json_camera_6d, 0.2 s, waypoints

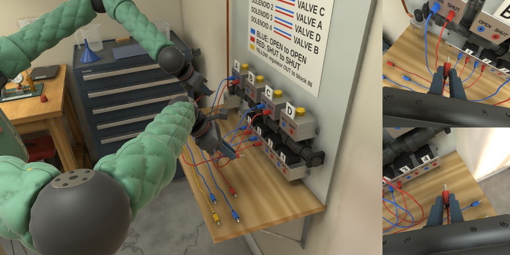R 120 78 934, 69 58 43, 5 55 -83, 13. L 58 -135 1169, 60 43 68, 53 42 -73, 13. Base. Camera 757, -7 -84 -54
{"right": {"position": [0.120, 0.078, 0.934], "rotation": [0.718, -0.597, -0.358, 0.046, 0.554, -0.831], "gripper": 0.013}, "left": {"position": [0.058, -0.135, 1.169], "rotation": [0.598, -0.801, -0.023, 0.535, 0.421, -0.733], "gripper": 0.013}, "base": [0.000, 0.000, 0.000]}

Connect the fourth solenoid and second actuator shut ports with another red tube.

{"right": {"position": [0.140, 0.087, 0.939], "rotation": [0.706, -0.657, -0.264, 0.184, 0.531, -0.827], "gripper": 0.000}, "left": {"position": [0.092, -0.124, 1.124], "rotation": [0.655, -0.747, -0.115, 0.397, 0.470, -0.789], "gripper": 0.000}, "base": [0.000, 0.000, -0.001]}
